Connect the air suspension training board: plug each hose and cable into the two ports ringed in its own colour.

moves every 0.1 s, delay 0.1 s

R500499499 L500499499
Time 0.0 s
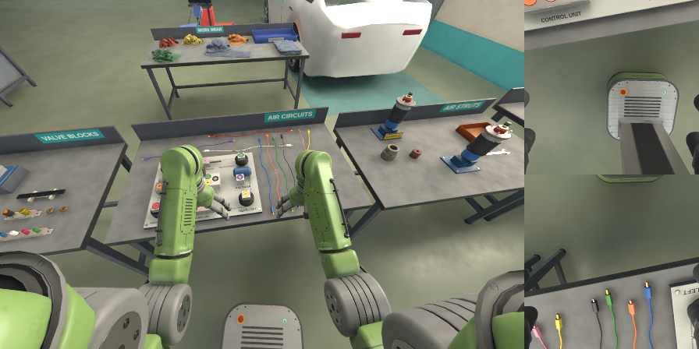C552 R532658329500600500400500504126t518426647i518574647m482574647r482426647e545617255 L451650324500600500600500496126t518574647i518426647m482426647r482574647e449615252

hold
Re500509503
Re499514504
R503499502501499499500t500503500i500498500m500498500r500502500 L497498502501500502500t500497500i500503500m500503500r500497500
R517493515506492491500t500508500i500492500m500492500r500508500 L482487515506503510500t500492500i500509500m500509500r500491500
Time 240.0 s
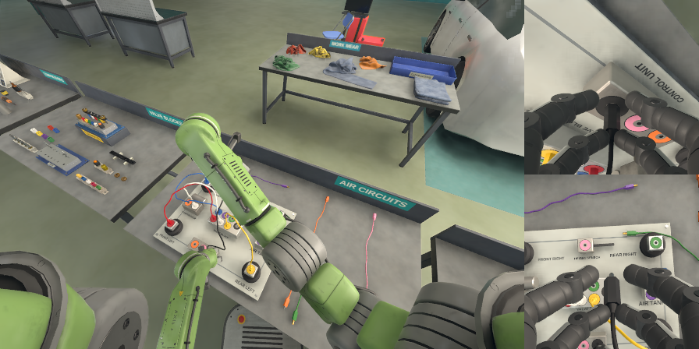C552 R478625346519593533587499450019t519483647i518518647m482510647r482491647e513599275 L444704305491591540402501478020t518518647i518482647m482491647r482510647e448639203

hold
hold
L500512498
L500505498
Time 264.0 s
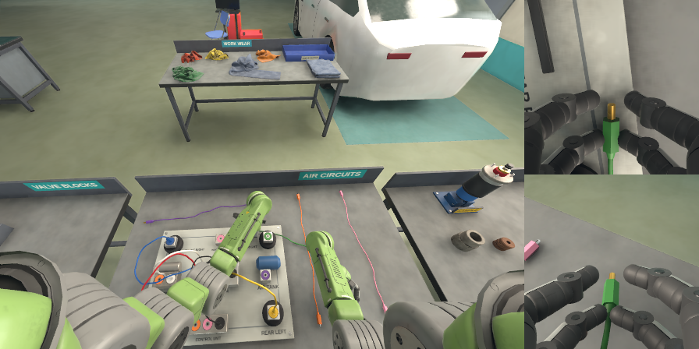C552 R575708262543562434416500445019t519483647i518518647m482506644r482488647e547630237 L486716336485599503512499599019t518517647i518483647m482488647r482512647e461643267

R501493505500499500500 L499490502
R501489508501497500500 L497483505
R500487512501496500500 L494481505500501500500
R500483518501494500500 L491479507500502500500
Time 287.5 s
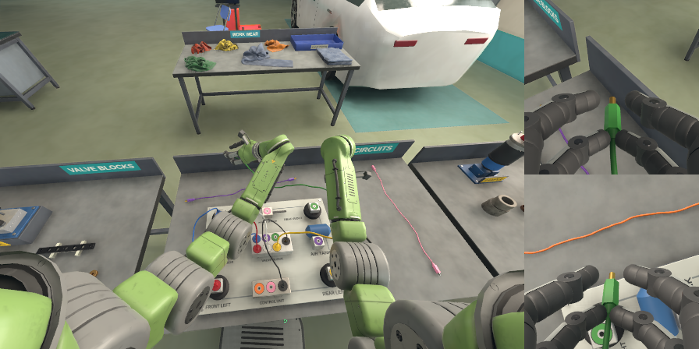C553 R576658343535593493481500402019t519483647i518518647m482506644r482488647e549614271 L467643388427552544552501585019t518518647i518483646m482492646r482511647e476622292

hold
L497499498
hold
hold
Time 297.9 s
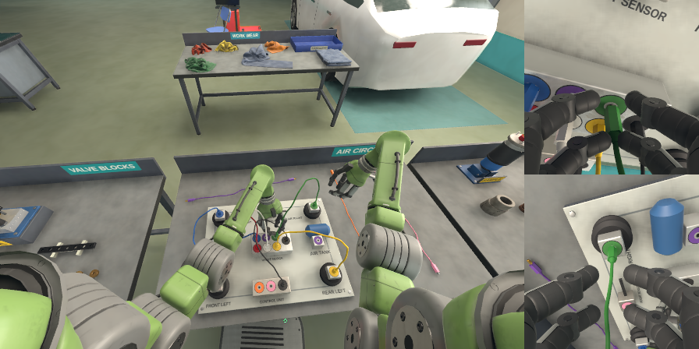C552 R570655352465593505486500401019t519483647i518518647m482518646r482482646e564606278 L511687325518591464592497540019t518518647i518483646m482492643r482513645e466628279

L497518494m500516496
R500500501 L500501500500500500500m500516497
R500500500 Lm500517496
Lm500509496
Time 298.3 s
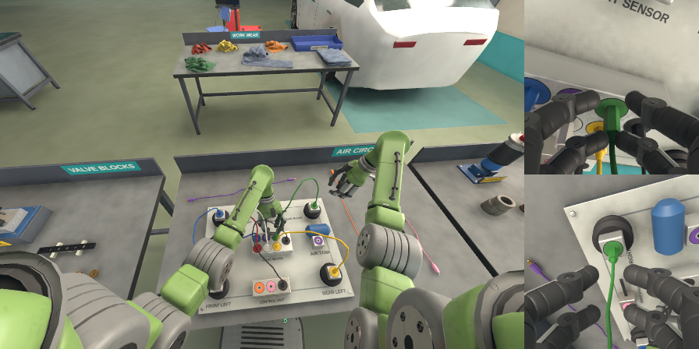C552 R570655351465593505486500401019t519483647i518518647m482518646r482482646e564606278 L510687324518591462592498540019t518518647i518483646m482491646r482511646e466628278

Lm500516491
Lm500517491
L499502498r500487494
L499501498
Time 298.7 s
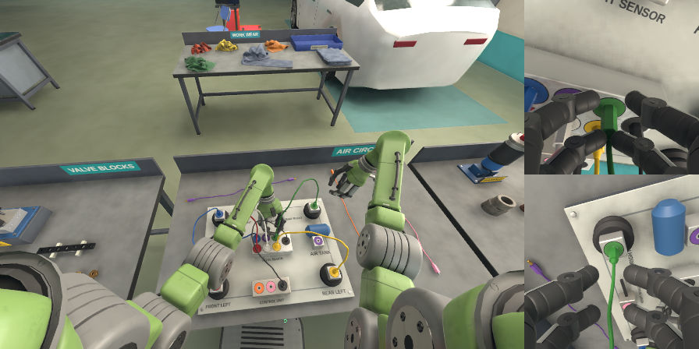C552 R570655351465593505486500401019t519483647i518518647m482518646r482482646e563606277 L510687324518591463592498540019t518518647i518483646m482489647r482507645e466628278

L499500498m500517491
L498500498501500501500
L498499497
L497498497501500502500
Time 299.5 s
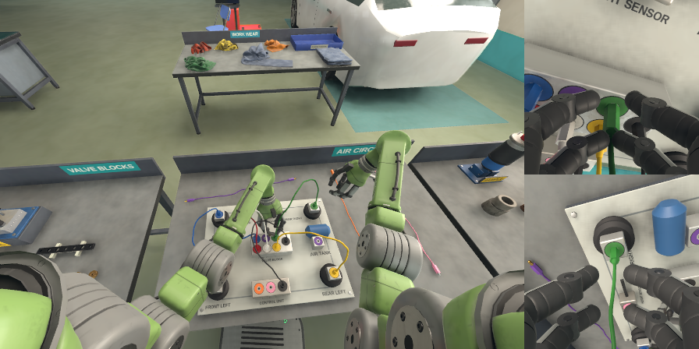C553 R570655350465593505486500401019t519483647i518518647m482518646r482482646e563606276 L510686323516592464592500540019t518518647i518483646m482491645r482508645e466628275

L498499498500500500500m500515491
hold
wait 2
R498494500500498497500 Lm500490502r500508501
R498488502499497493500 L498498499m500488502r500512501
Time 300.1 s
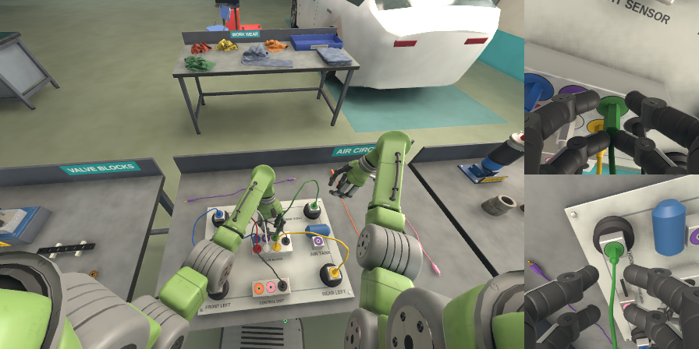C553 R570655350465593505486500401019t519483647i518518647m482518646r482482646e563606276 L510686323516592464591500540019t518518647i518483646m482492645r482509645e466628276

R497482506499494487500 L497490502m500487503r500513502
R495479509499491482500 L496479507m500494501r500507501
R494480511500489479500 L494463515m500499500r500501500
R495486513500489478500 L492451522499499500500m500502500r500498500
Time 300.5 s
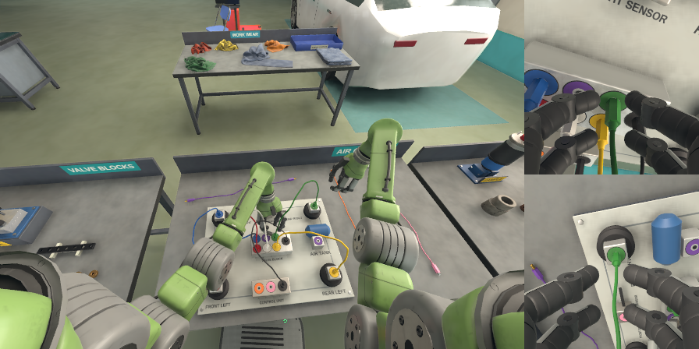C553 R570649353480598501494500400019t519483647i518518647m482518646r482482646e560603280 L509682325516592464592500540019t518518647i518483646m482480647r482520647e466626277

R495494514501489478500 L490444527498499499500m500502500
R495500515502489478500 L488445527498498499500r500498500
R494505515503488479500 L479451525503495502500
R494509513503488480500 L470458522509492505500e490471502
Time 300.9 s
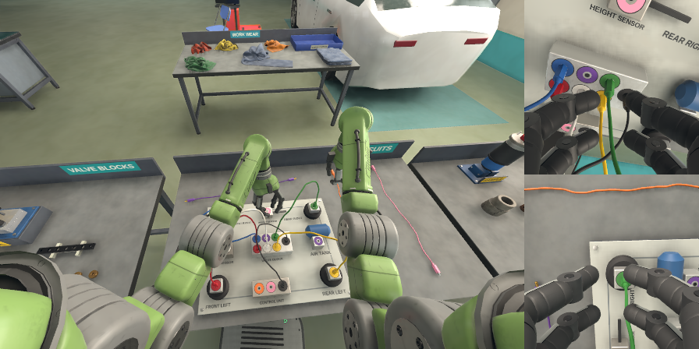C553 R569646359512599501511500401019t519483647i518518647m482518646r482482646e553605284 L505661335517591463591500542019t518518647i518483646m482482647r482518647e466609286

R495510511504490482500e490515502 L463468517513489508500e487483490
R495510509504491485500e492507499 L459476514516487510500e487496485
R497508506504494490500 L458483512517487512500
R498506503503496494500 L458487510517487513500
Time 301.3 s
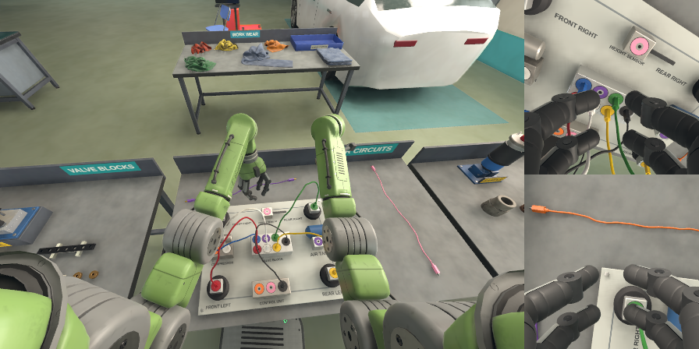C553 R568650365536593509525499403019t519483647i518518647m482518646r482482646e547611284 L491648344512597481583500555019t518518647i518483646m482482647r482518647e462602283

L460489509516486515500
L460491509516486516500
L461492509515486517500
L461493508515486517500
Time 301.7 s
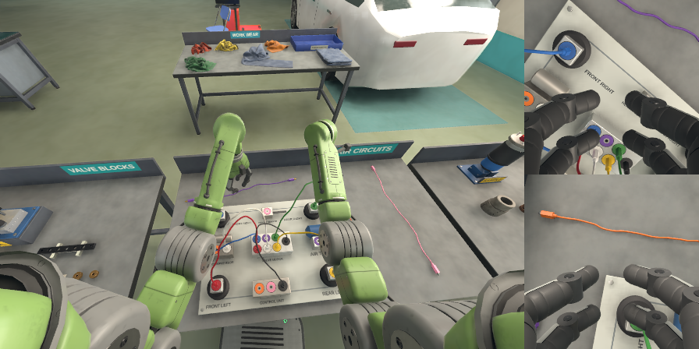C553 R568652367540591512529500404019t519483647i518518647m482518646r482482646e546613284 L473643350494600506571500571019t518518647i518483646m482482647r482518647e459608276

L461495507514487518500e500518493
Re499511506 L462496506513487519500e501518495
Re500511505 L465496506511487519500e502510499
L470497506510488517500
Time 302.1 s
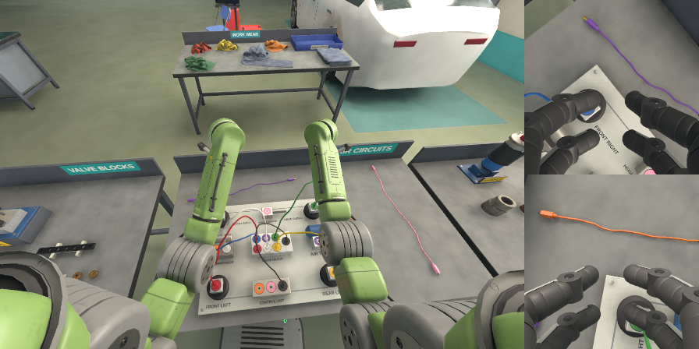C553 R568651367540591512529500404019t519483647i518518647m482518646r482482646e546614284 L456639354468592522555500583019t518518647i518483646m482482647r482518647e458615273

L478499504507492513500
L486499502505495508500
L494499500502498504500
L498499499501499502500
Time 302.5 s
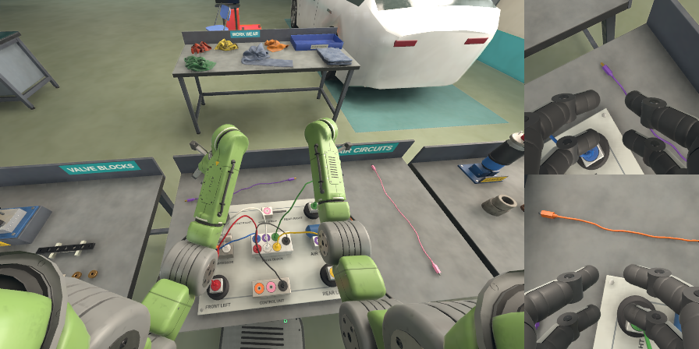C553 R568650367540591512529500404019t519483647i518518647m482518646r482482646e546615284 L446638356449582525544500590019t518518647i518483646m482482647r482518647e458618272

hold
hold
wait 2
R500500499
hold
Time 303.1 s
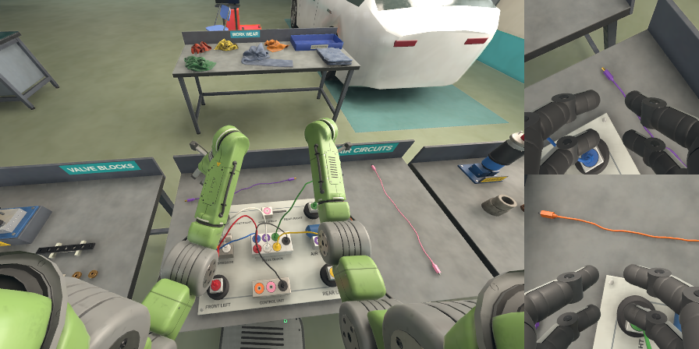C553 R568650367540591512529500404019t519483647i518518647m482518646r482482646e546615285 L445637356447581526543500590019t518518647i518483646m482482647r482518647e458618272

hold
hold
B503501502
B512504509
B525508519
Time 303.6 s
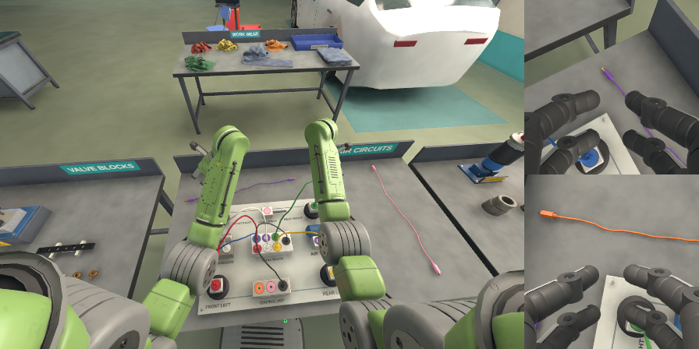C552 R568651367540591512529500404019t519483647i518518647m482518646r482482646e545615285 L445637356447581526543500590019t518518647i518483646m482482647r482518647e458618273

R499501503 B536512527
B541514530
L497504505 B541514530
R498500500 B535512526
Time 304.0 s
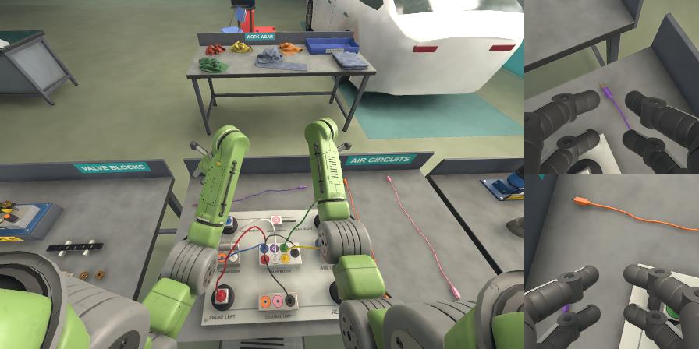C552 R568651368540591513529500404019t519483647i518518647m482518646r482482646e545615286 L445637357447581526543499590019t518518647i518483646m482482647r482518647e458618274

B525508518
B511504509
hold
hold
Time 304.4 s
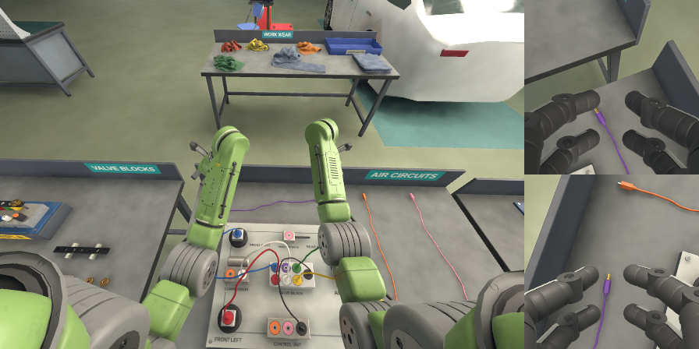C553 R569651365541591512529499404019t519483647i518518647m482518646r482482646e547615281 L446638354447581525543500590019t518518647i518483646m482482647r482518647e459618268

hold
hold
hold
hold
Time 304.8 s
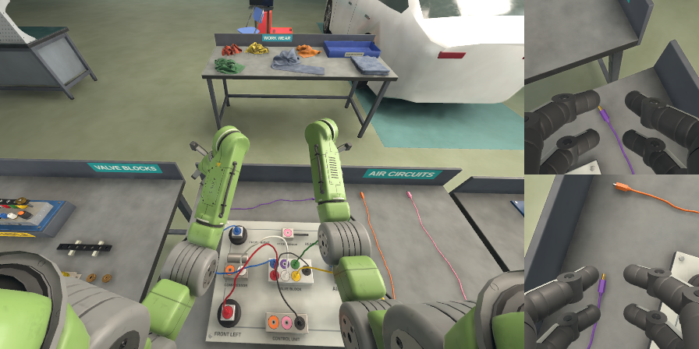C552 R568650367540591513529501404019t519483647i518518647m482518646r482482646e545615286 L445637357447581526543499590019t518518647i518483646m482482647r482518647e458618274

hold
hold
hold
hold
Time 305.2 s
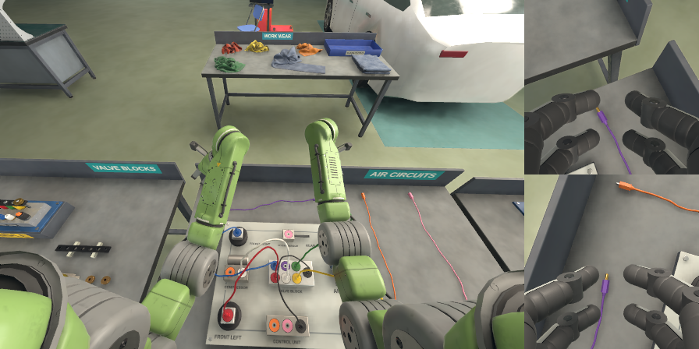C553 R568651366540591512529500404019t519483647i518518647m482518646r482482646e546615284 L445638356447581526543500590019t518518647i518483646m482482647r482518647e459618271

R500502500 L500502500
R500509501e500508502 L499509501e500508502
R500517500e500516501 L499517500e500517501
R499522499e500522501 L500522499e500522501
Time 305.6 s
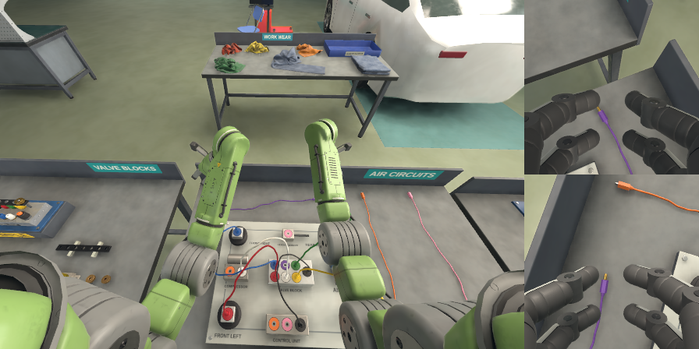C552 R568651367540591512529500404019t519483647i518518647m482518646r482482646e546615285 L445638356447581526543500590019t518518647i518483646m482482647r482518647e458619273

R500521498e500522501 L500521498e500522501
R500517498e500521502 L500518498e500520502
R500510499 L500510498e501513502
L500503499
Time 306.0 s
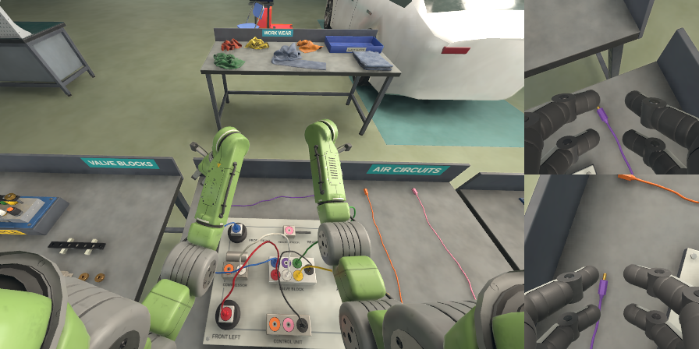C553 R568651367540591512529500404019t519483647i518518647m482518646r482482646e546615284 L445638356447581526543500590019t518518647i518483646m482482647r482518647e458619272

R500499499
hold
hold
hold
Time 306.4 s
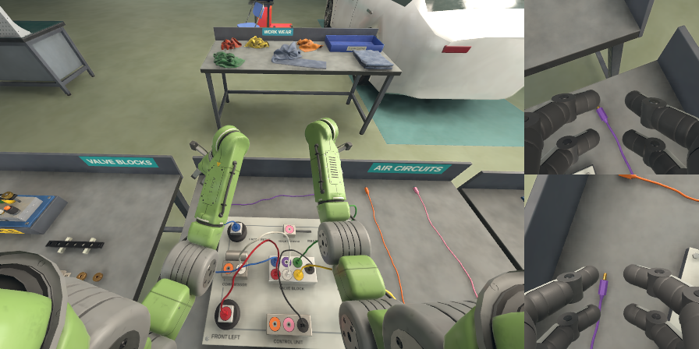C553 R568650367540591512529500404019t519483647i518518647m482518646r482482646e546615285 L445637356447581526543500590019t518518647i518483646m482482647r482518647e458618272

L498503499501496503500
L495509500502492506500
L493523501504488510500
L492537501504486513500
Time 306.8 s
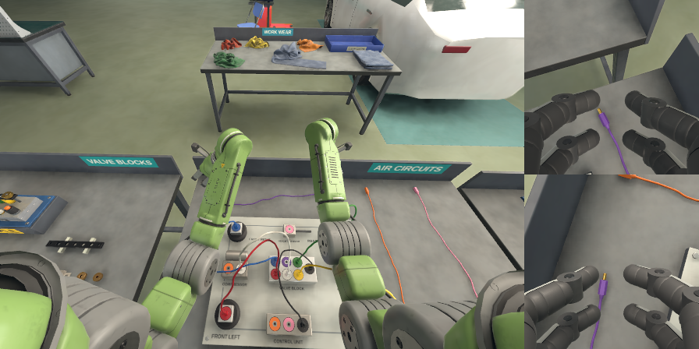C553 R568651367540591512529500404019t519483647i518518647m482518646r482482646e546615285 L444640357441577523536500593019t518518647i518483646m482482647r482518647e459619273

L493547500504486515500
L494550499504488514500
L494553499503489513500
L495554499502490512500
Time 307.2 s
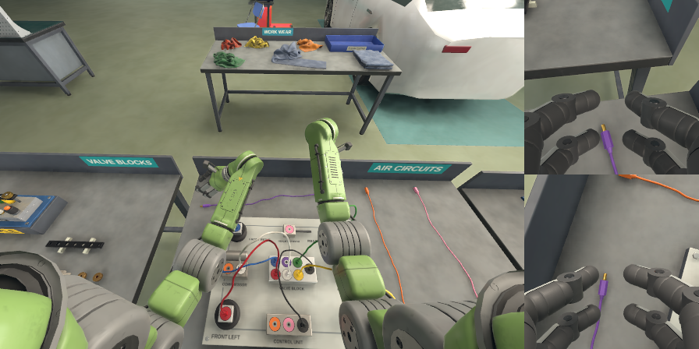C553 R568651367540591512529500404019t519483647i518518647m482518646r482482646e546615285 L440659357423562513517500599019t518518647i518483646m482482647r482518647e462624275

L496552500502492511500
L497546500501494509500
L498534499501496505500
L499521499501498502500
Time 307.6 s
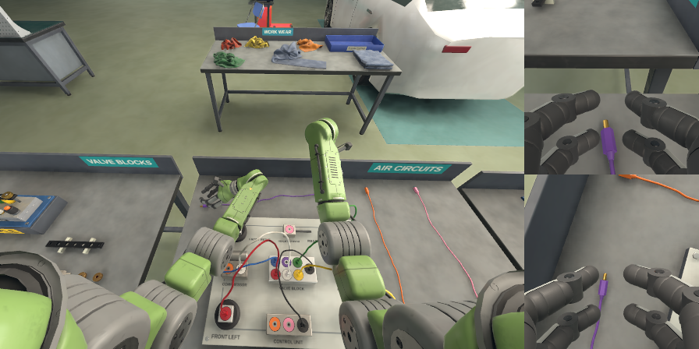C553 R568651367540591512529500404019t519483647i518518647m482518646r482482646e546615284 L438680357413549504505501600019t518518647i518483646m482482647r482518647e466626284

L499510498
hold
hold
hold
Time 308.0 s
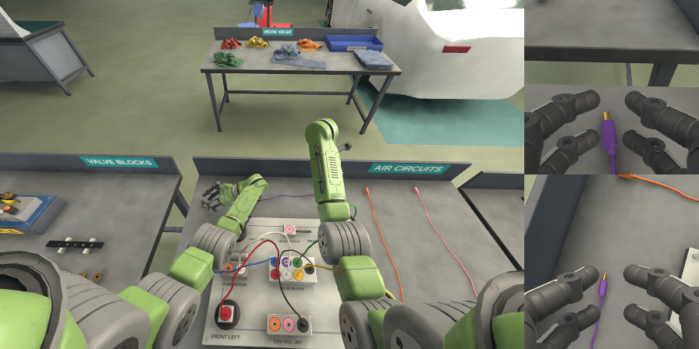C553 R568651367540591512529500404019t519483647i518518647m482518646r482482646e546615284 L438684356412548504504500600019t518518647i518483646m482482647r482518647e467626287

L500503500500502502500
L501507500500505504500
L501512499
L501514499500502502500
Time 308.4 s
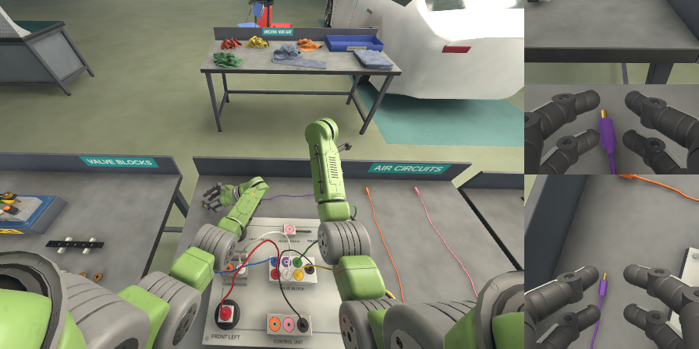C553 R568651367540591512529500404019t519483647i518518647m482518646r482482646e546615284 L438686357411545507508500600019t518518647i518483646m482482647r482518647e467627286

L500511499
L500509499
hold
hold
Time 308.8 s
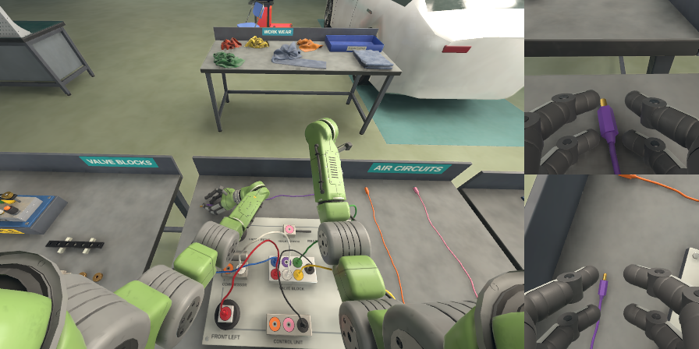C553 R568651367540591512529500404019t519483647i518518647m482518646r482482646e546615285 L438691357410544508509500600019t518518647i518483646m482482647r482517647e468627288

hold
Lm500519495r500481495
hold
hold
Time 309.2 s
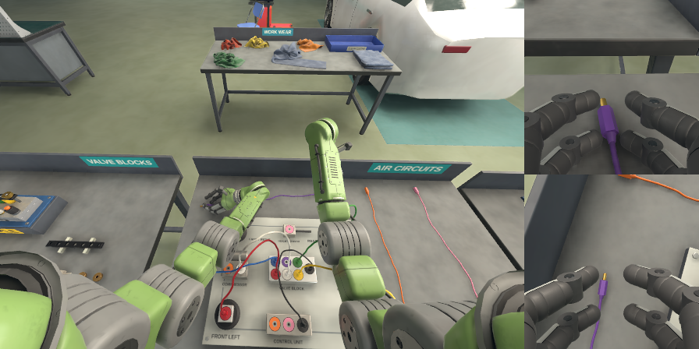C553 R568651367540591512529500404019t519483647i518518647m482518646r482482646e546615285 L439691357411544508509500600019t518518647i518483646m482489645r482511646e469627289

Lr499489496
Lr499489496
Lr499489496
Lm501511496r499489496
Lm501511496r499489496
Lm501511496r498490496
Lm501511495r498490495
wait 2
R496505502502500495500 L502491499500500499500
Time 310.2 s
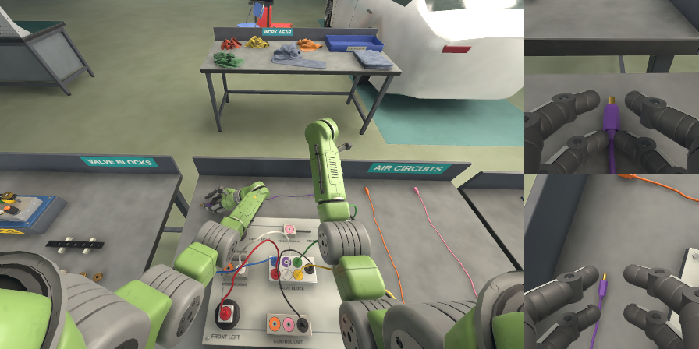C553 R568651367540591512529500404019t519483647i518518647m482518646r482482646e546615285 L439691357411544508509500600019t518518647i518483646m482491646r482510646e468627289

R493512506503501489500 L506481500500499496500
R490524510505502482500 L508477501499496487500
R490534513507502477500 L507480502499493477500
R491543511508501475500 L501485501499492471500
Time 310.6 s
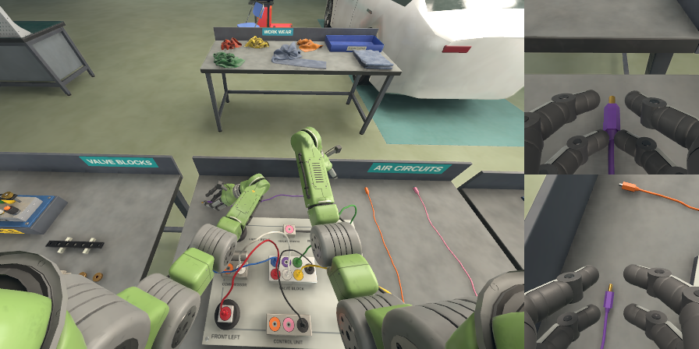C553 R566658370556581515527499404019t519483647i518518647m482518646r482482646e542619285 L441684357417555504506500600019t518518647i518483646m482491646r482510646e467626286

R492547507508499475500 L495488500500492469500
R492547498507497477500 L496490499501491470500
R492542491507495481500 L502491499501491474500
R495532491505495488500 L504493499501494481500
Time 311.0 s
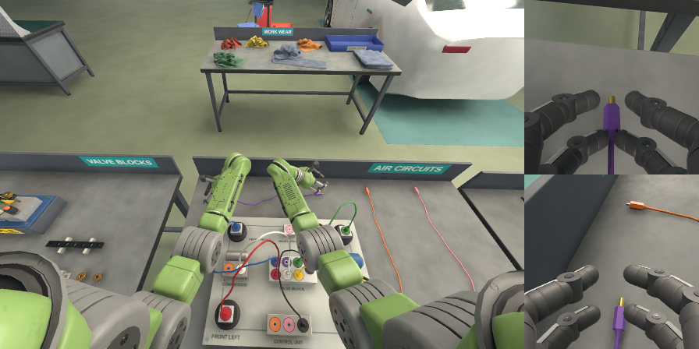C553 R564676372580556522528499404019t519483647i518518647m482518646r482482646e535626285 L442681357447585497494500600019t518518647i518483646m482491646r482510646e460623283

R499523494 L504496499501496488500
R500511498501499499500 L502498499501498494500
hold
L500499499
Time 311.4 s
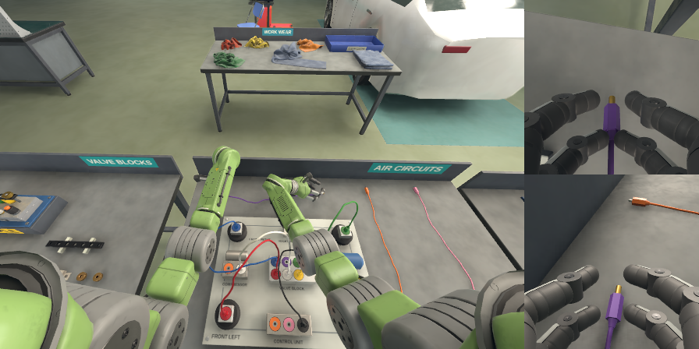C553 R563684371583549527531500405019t519483647i518518647m482518646r482482646e533629284 L444680357461592496489500599019t518518647i518483646m482491646r482510646e456621284

R500500499500500500500
hold
hold
R501503498501500498500
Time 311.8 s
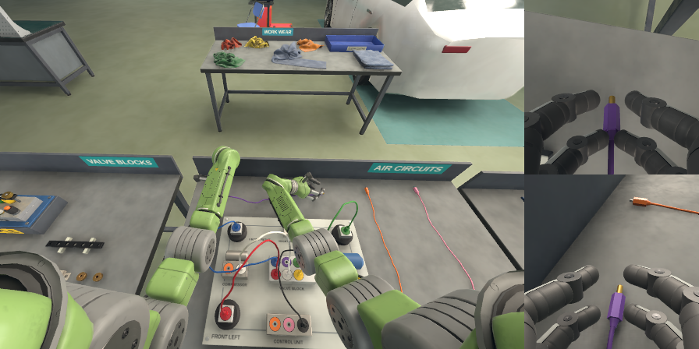C553 R563684371583548527531500405019t519483647i518518647m482518646r482482646e533629284 L444680357461592496489500599019t518518647i518483646m482491646r482510646e456621283

R501507498501499496500
R501511498501499496500
R500513499
R500512498
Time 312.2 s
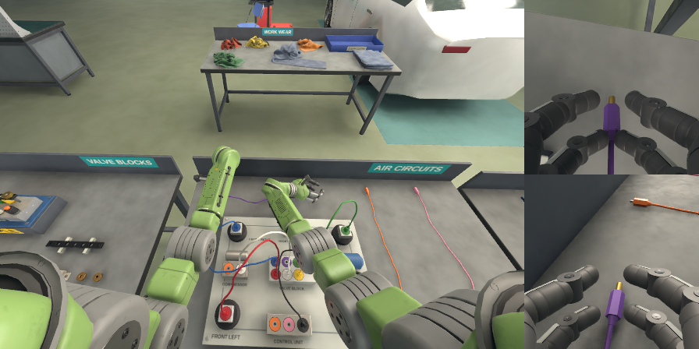C553 R563687371585544528532500405019t519483647i518518647m482518646r482482646e532629285 L444680357461592496489500599019t518518647i518483646m482491646r482510646e456621283

R500509498
hold
hold
R501500499500500500500
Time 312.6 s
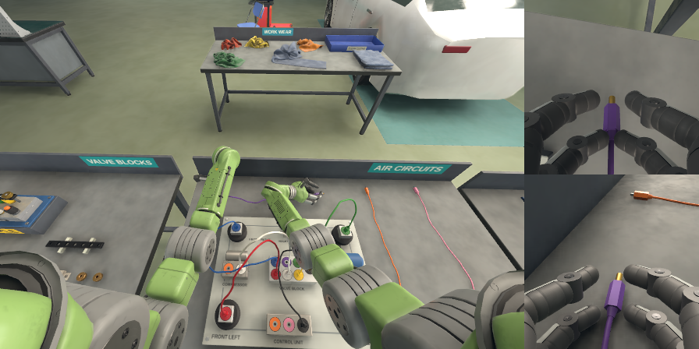C553 R563691371585544528532500405019t519483647i518518647m482518646r482482646e531628287 L444680357461592496489500599019t518518647i518483646m482491646r482510646e456621283

hold
hold
Rm500490500r500510500
Rm500481496r500518496
Rm500483496
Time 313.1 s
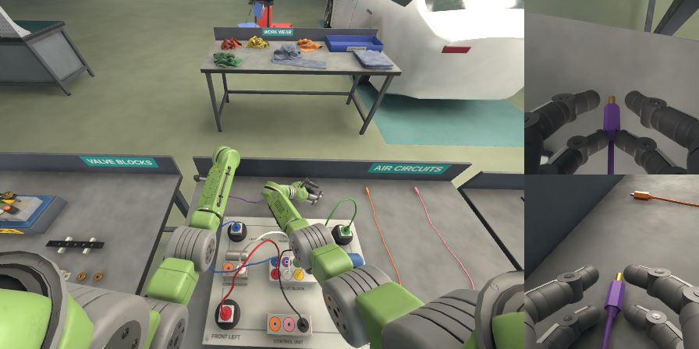C553 R563691371585544528532500405019t519483647i518518647m482517647r482483647e531628287 L444680357461592496489500599019t518518647i518483646m482491646r482510646e456621284

Rm499493498r499508498
Rm499494498r496506498
Rr496506498
Rm500495498r495505498
Rr495504499
Rr494503499
Rm501496499r494503499
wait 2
Rm500489494r500513494
Rm500485491
Rm500483490
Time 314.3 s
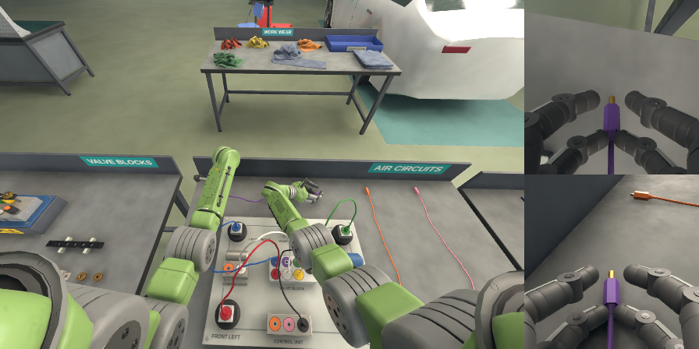C553 R563691371585544528532500405019t519483647i518518647m482509646r482490647e531628287 L444680357461592496489500599019t518518647i518483646m482491646r482510646e456621284

Rm500479488r500513494
Rm500477487
hold
hold
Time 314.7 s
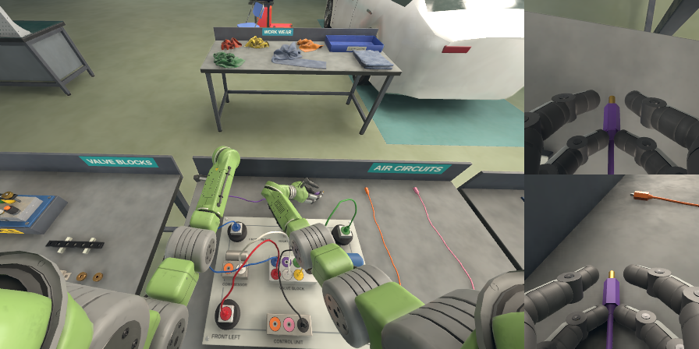C553 R563691371585544528532500405019t519483647i518518647m482509646r482489646e531628287 L444680357461592496489500599019t518518647i518483646m482491646r482510646e456621284

R500500499
hold
hold
R500498499
R500496499
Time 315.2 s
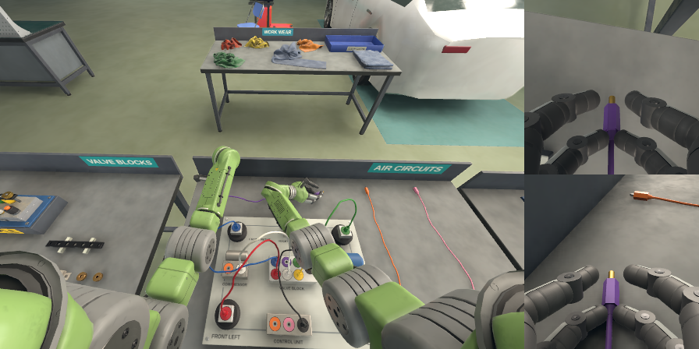C553 R563691371585544528532500405019t519483647i518518647m482508646r482489646e531628287 L444680357461592496489500599019t518518647i518483646m482491646r482510646e456621284

R500493499
R501491499m500497499
R501491499m500495498
R501492499m500493497
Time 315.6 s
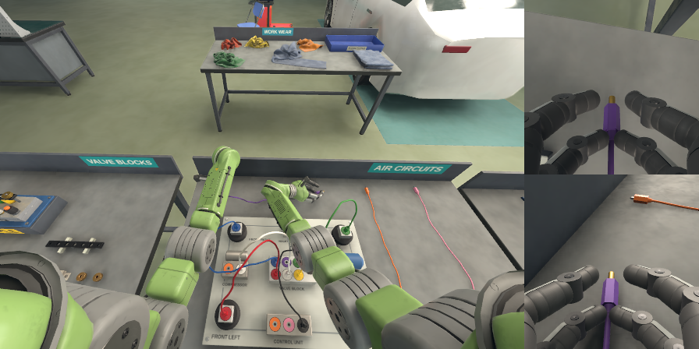C553 R563688371585544528532500405019t519483647i518518647m482506644r482488647e531629286 L444680357461592496489500599019t518518647i518483646m482491646r482510646e456621283

R500495499m500489495
R500496499m500486494
Rm500483492
hold
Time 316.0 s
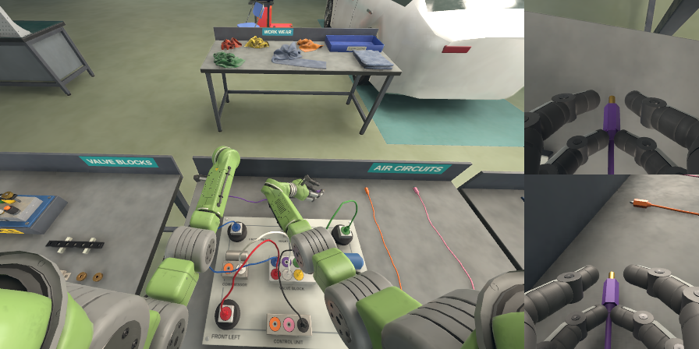C553 R563687371585544528532500405019t519483647i518518647m482506644r482489647e532629285 L444680357461592496489500599019t518518647i518483646m482491646r482510646e456621283

hold
R498488499 L501492502
R496474500500500501500 L502483505500501500500
R495456503499501503500 L502467512500503500500
R496442506499501505500 L502454517500505499500
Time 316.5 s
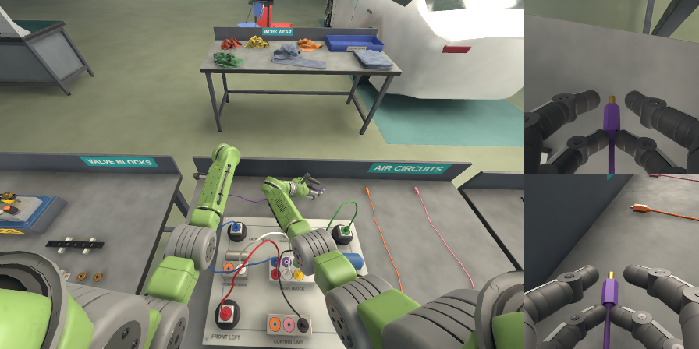C553 R562682371585545528532500405019t519483647i518518647m482505644r482488647e532629283 L444677359461592496490500599019t518518647i518483646m482491646r482510646e456619284

R498434511498501506500 L502445521500507498500
R500433513497501507500 L501445522500508497500
R501434514497501508500 L499446524500510496500
R501435515497501509500 L497448524500511494500
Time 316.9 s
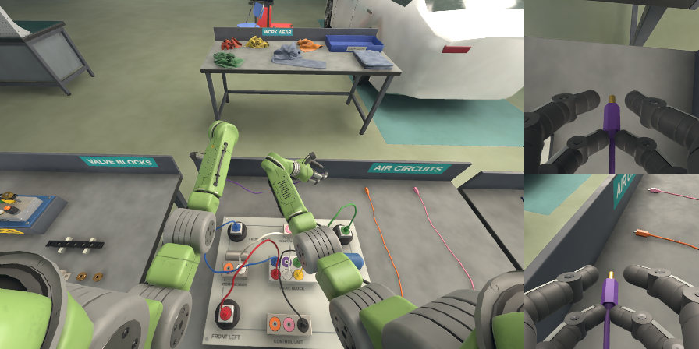C553 R561657375581553526531500405019t519483647i518518647m482505644r482488647e533623285 L445656367463593499499500600019t518518647i518483646m482491646r482510646e457609292

R501440515497501509500 L495453522499511493500
R501447513497501509500 L495460520499511493500
R501461509498501507500 L496471514500509494500
R501475505499500505500 L497482508500506496500
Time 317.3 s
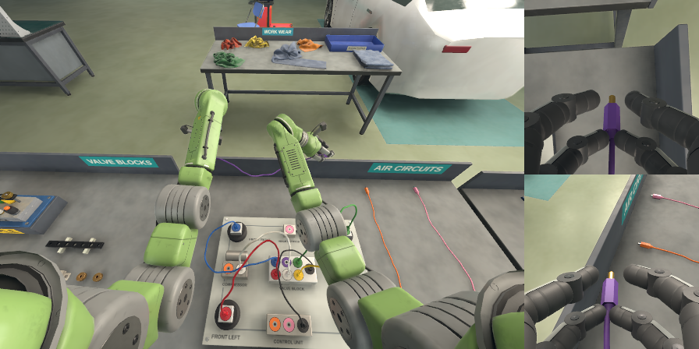C553 R561632381573564523530500405019t519483647i518518647m482505644r482488647e533610293 L443637377472596503515501599019t518518647i518483646m482491646r482510646e454596300

R500488501 L498491503
hold
hold
hold
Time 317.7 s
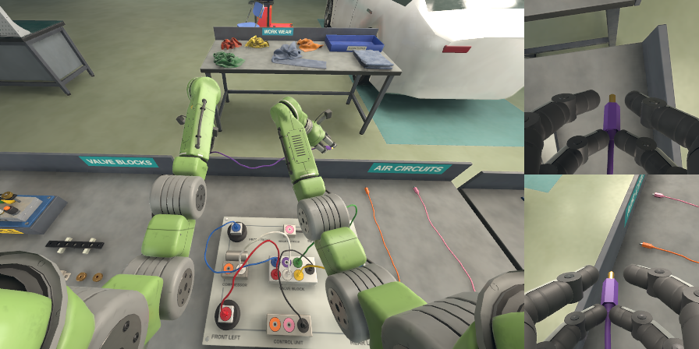C553 R561626383571567522530500405019t519483647i518518647m482505644r482488647e534605296 L442632380476597504520501598019t518518647i518483646m482491646r482510646e453593302

hold
hold
L501500498
hold
